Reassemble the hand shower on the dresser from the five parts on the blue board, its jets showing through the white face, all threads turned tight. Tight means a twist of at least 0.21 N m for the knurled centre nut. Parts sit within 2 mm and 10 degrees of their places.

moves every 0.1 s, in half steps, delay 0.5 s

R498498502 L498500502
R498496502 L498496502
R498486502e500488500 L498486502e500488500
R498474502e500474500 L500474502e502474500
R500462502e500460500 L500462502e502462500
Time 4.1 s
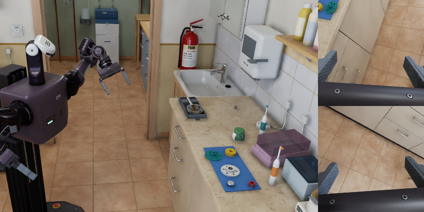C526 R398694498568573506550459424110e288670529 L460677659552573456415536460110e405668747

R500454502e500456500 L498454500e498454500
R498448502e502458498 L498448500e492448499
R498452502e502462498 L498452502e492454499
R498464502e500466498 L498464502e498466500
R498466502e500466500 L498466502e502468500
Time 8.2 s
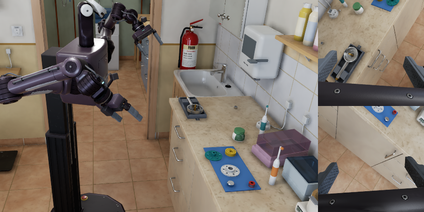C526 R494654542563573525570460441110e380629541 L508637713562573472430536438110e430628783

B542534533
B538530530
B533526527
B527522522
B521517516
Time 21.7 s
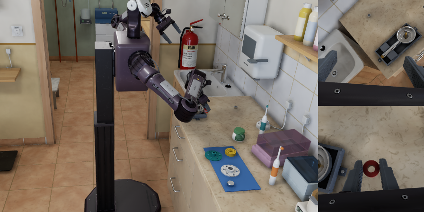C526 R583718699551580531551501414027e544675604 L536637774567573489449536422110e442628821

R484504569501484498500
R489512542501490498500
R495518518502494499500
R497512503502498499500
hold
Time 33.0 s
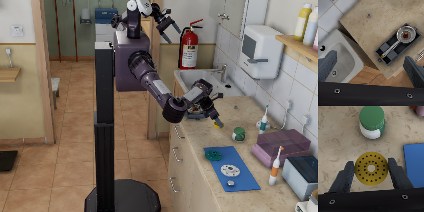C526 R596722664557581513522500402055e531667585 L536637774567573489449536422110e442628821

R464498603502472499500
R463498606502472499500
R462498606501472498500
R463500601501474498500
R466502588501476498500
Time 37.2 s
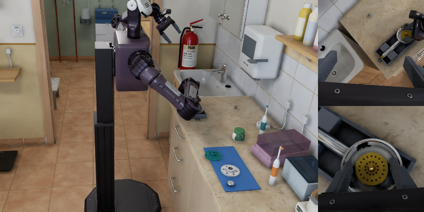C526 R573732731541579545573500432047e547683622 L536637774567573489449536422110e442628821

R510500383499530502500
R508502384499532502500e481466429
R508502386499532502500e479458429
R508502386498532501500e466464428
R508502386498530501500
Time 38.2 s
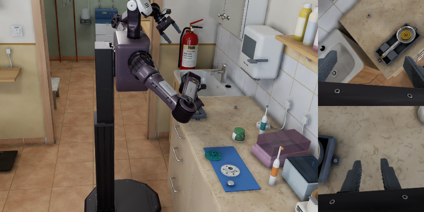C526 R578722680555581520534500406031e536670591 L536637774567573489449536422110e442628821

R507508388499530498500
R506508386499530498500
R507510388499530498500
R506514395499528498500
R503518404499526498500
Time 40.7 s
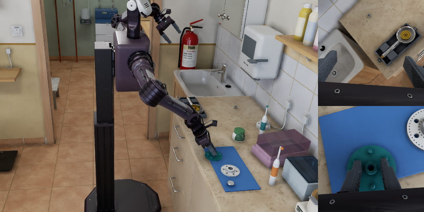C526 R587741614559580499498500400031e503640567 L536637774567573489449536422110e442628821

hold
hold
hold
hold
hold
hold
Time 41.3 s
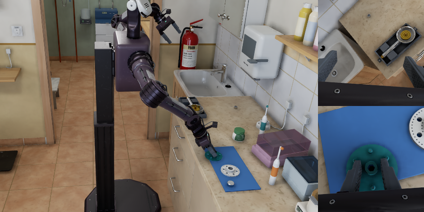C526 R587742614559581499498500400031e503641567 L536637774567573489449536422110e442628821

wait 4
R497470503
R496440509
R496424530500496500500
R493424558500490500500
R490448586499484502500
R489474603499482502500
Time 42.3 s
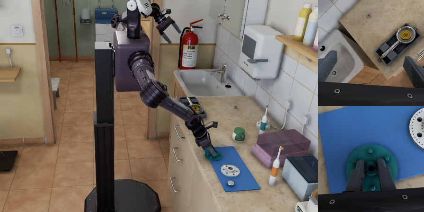C526 R587739614559581499498500400021e503639567 L536637774567573489449536422110e442628821

R489488611501480502500
R487490613501480502500
R487490611501480502500
R487490611500480500500
R485492612500480500500e579572561
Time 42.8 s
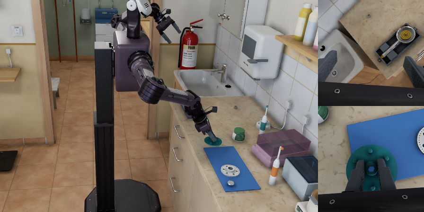C526 R585725629558581504507500400021e505642568 L535637774567573489449536422110e442628821

R485494612501480502500e583564575
R487494611501482502500e579560584
R487494611500482500500e578540587
R487496611500480500500e579510586
R485496612500480500500e579488584
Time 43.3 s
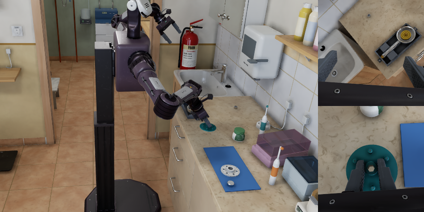C526 R581722663555582516528500404021e524663579 L536637774567573489449536422110e442628821

R484498610501480498500e565484586
R486498609501480498500e548498584
R484498610501480498500e536510588
R484498608501480498500
R487502595503482497500
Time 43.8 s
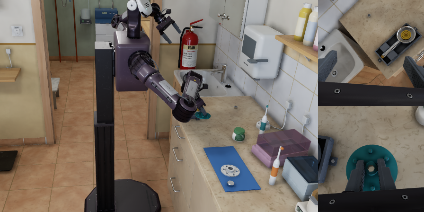C526 R578721692551582525543500410021e546670603 L536637774567573489449536422110e443628821

R489504575504486499500
R492512546502490499500
R495518520
R497512505
hold
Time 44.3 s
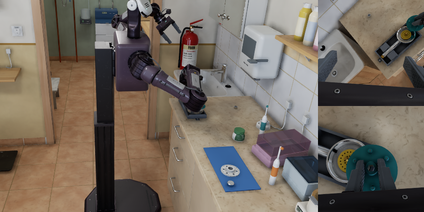C526 R575721722547581534560499420021e555671626 L536637774567573489449536422110e443628821

R499498498
hold
R499500496
R499510496
R496518495500498500500
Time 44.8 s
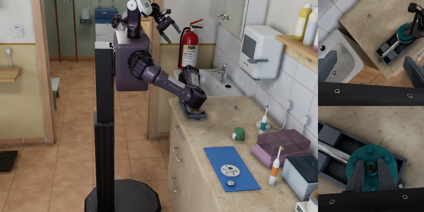C526 R573725732546581538564500423021e555673630 L536637774567573489449536422110e443628821

R498522494
R499522496
R498522499
R498520499
R497518497
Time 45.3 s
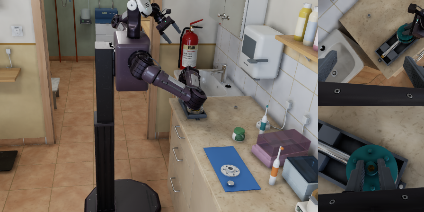C526 R574728732545581538565500424021e555673629 L536637774567573489449536422110e443628821

R497514497
R498508499
hold
hold
hold
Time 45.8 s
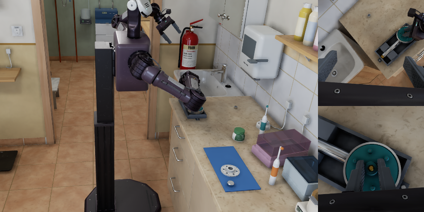C526 R574733732545581538565500424021e554674628 L536637774567573489449536422110e443628821

R497504497500500500510
R497504497500500500506
hold
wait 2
R499498498
R499482498
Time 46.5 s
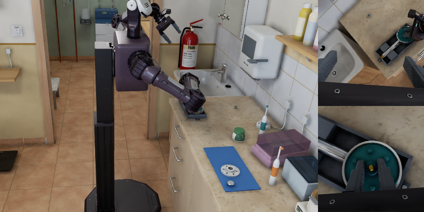C526 R574734732545580538565500424021e554675628 L536637774567573489449536422110e443628821

R499454498
R501440481500504500525
R505446451500512500500
R512462422501518502500
R518480398499522502500
R519494387499526502500e487474429
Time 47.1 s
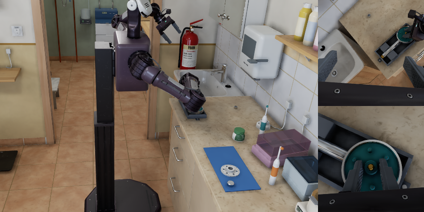C526 R574732731545581538565500424027e554674628 L536637774567573489449536422110e443628821

R518500385499528502500e485462423
R518500385498526501500e475468422
R519500387498526501500
R519500387499526502500
R516500386499526502500
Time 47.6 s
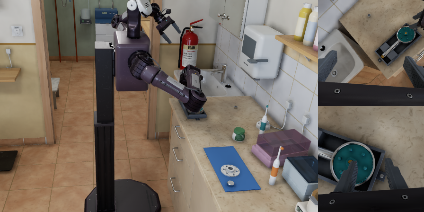C526 R577721713549581531553501415052e553669615 L536637774567573489449536422110e443628821

R516500386498526501500
R516500386498526501500
R519502387500526500500
R517502388500526500500
R516502386498526499500
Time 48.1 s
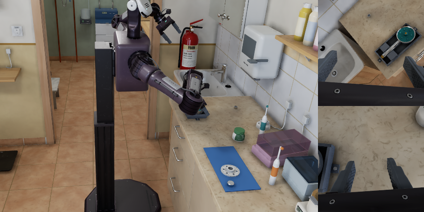C526 R583721682554582517530500405052e542662593 L536637774567573489449536422110e443628821

R517502388499526498500
R517504388499526498500
R517504388499526498500
R518506389499526498500
R517506388499526496500
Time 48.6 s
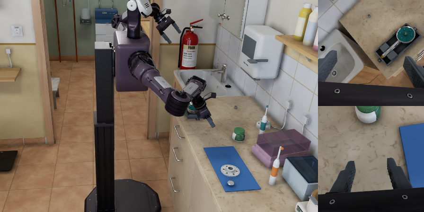C526 R589722647557582501503499400052e524653576 L536637774567573489449536422110e443628821

R515506388499526496500
R515508388499526496500
R516510390499524496500
R513514397499524496500
R510520416499520496500
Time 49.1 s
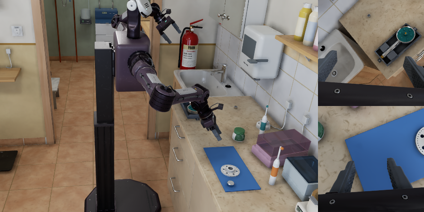C526 R594724619557582488480499402052e509644569 L536637774567573489449536422110e443628821

R506530446499512498500
R501526473499506498500
R498512492
hold
hold
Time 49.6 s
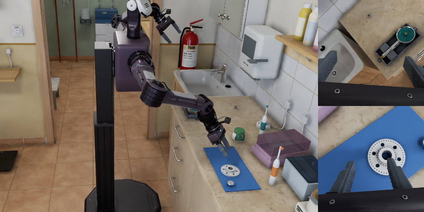C526 R598727590555579474458500409052e503640567 L536637774567573489449536422110e443628821

R498498501
R502504499500496500500
R506514498500488500500
R508522498500480500500
R507526496500476500500
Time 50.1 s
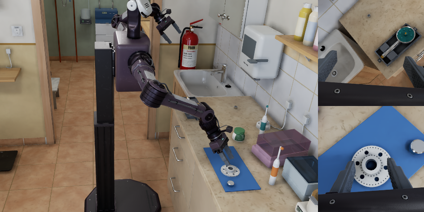C526 R599732584555579472454500411052e503640567 L536637774567573489449536422110e443628821

R507528496500480500500
R508528498500488500500
R502522501
hold
R498498501
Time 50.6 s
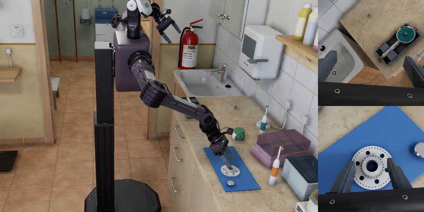C526 R601736584557579478464500407052e503641567 L536637774567573489449536422110e443628821

hold
R498498501500500500460
R498498501500500500460
R498498501500500500460
R498498501500500500460
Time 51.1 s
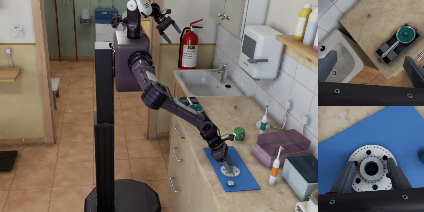C526 R602741583558579482471500404052e505642567 L536637774567573489449536422110e443628821

R498498501500500500490
R498498501499500498490
R498498501499500498490
R498498501500500500500
hold
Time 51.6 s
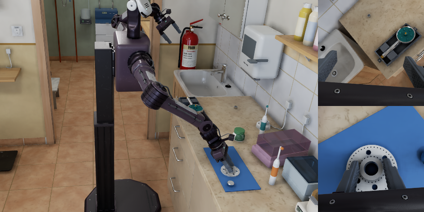C526 R602741583558579482471500404037e505642567 L536637774567573489449536422110e443628821

hold
hold
hold
R497470503
R496442507
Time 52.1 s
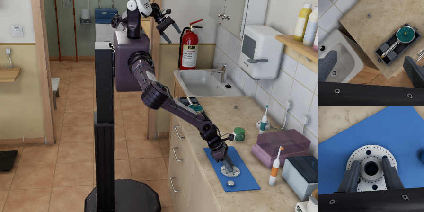C526 R602741583558579482471500404037e505642567 L536637774567573489449536422110e443628821

R493426527501496502500
R488424555501490502500
R485444581501486502500
R481472598501484502500
R480488609501482502500
R480492609499480502500
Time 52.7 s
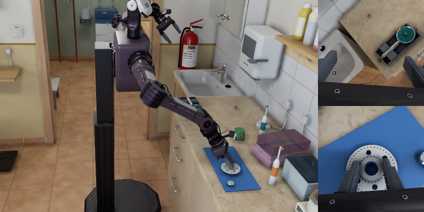C526 R602733584559579483472500404037e501639567 L536637773567573489449536422110e443628821

R479492607501480502500
R478492608501482504500
R478492610501482502500e552534517
R478492610501482502500e560534521
R480492607501482502500
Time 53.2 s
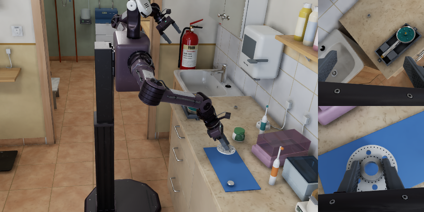C526 R597723609559580492486500401037e504640567 L536637774567573489449536422110e443628821

R478494608501482502500
R478494608500482500500
R477494606500482500500
R478496608500480500500
R478496608500480500500
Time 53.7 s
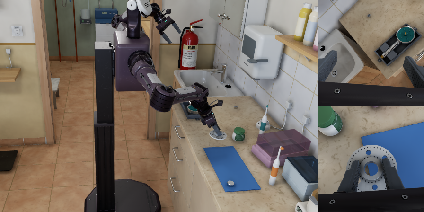C526 R592721639558582502504500400037e518650573 L536637774567573489449536422110e443628821

R478496608502482499500e569526577
R478498608502482499500e572502580
R477500606501482498500e570480582
R477498606501482498500e565470588
R477498606501482498500e553482589
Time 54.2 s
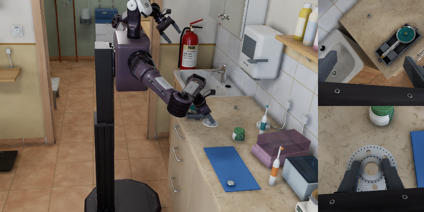C526 R586720669556582513522500403037e538662588 L536637774567573489449536422110e443628821

R477500606501482498500
R477500606501480498500
R478500601501480498500
R479502589501484498500
R483506573501488498500
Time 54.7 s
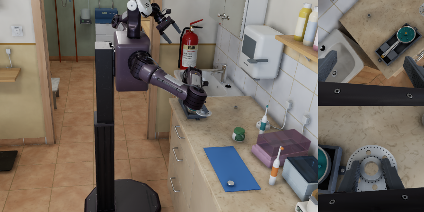C526 R580720699554581523539500408037e556658612 L536637774567573489449536422110e443628821

R490512546502492499500
R493516521502496499500
R497512503502498499500
hold
hold
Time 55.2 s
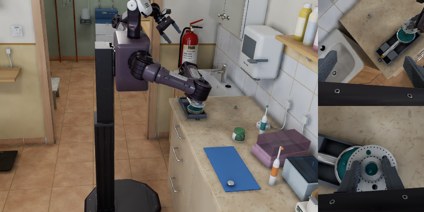C526 R575721727551580532553500415037e560661634 L536637774567573489449536422110e443628821

hold
hold
hold
R497498497
hold
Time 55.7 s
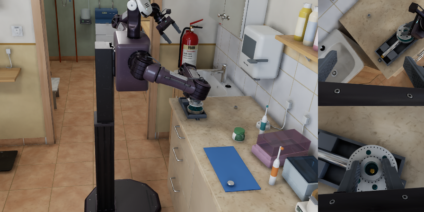C526 R574724732551579534556500417037e560663635 L536637774567573489449536422110e443628821

hold
hold
R497512497
R497526497
R499528496
R499524496
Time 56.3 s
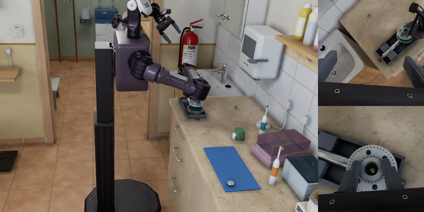C526 R574724731551579534556500417037e560663635 L536637774567573489449536422110e443628821

R497522497
R498520499
hold
hold
hold
R497504497500500500510
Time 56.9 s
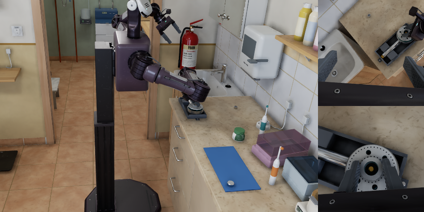C526 R574731731551579534556500417037e559665634 L536637774567573489449536422110e443628821

R497504497500500500506
hold
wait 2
R499500498
R499492498
R498470499
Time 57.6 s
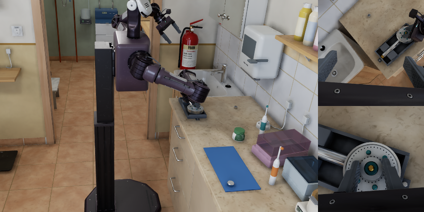C526 R574732731551579534556500417037e559665634 L536637774567573489449536422110e443628821

R498448492498500501505
R503448464491498496500
R510458431482496495500e511452480
R515476405475496492500e515424473
R516490392473494491500e511412464
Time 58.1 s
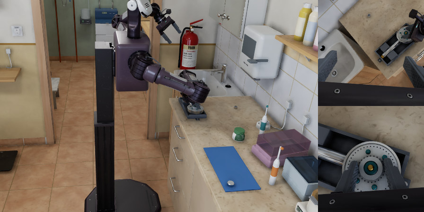C526 R574732731551579534556500417043e559665634 L536637774567573489449536422110e443628821

R517496388471494491500e504408462 Le497498497
R516498386471494493500e498406463
R515498386474494495500e489426453
R515498388474494495500e480456443
R515498388474492495500
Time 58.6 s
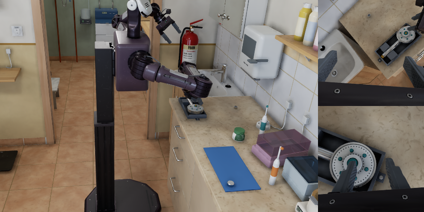C526 R576722715554581524558485420048e562650627 L536637774567573489449536422110e443628821

R516498390476492496500
R516500390477492498500
R514500391479490499500
R512500391479490499500
R514500392482490501500
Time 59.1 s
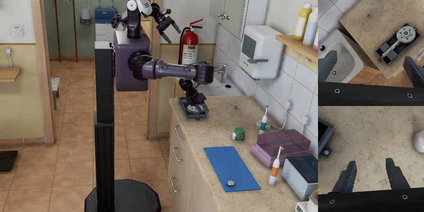C526 R581721685558581507561462431048e558634612 L536637774567573489449536422110e443628821

R514500392482488503500
R514500392483488505500
R513502395485488506500
R513504395488488508500
R511504395489486511500
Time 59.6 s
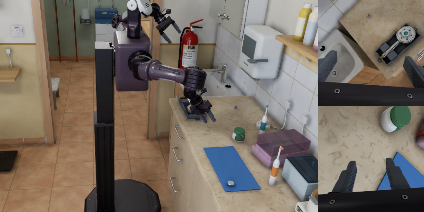C526 R586721655559581496567448446048e540634587 L536637774567573489449536422110e443628821

R511504395489486513500
R511504395492484517500
R509506398496484522500
R509508398499484525500
R508510398499484527500
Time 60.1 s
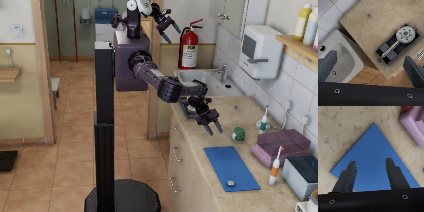C526 R590722626555583491575446461048e512639570 L536637774567573489449536422110e443628821

R506510399500484529500
R506508401502484529500
R508508398502486529500
R507508403499486527500
R504504431499490521500
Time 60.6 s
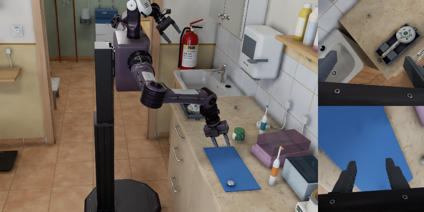C526 R594725594536593495590464478048e503642567 L536637774567573489449536422110e443628821

R500504461499494513500
R499504473500496508500e533484516 Le502498499
R500506477500496508500e539470521
R501502473498496507500e542464524
R500502469498496507500e540468526 Le500498500
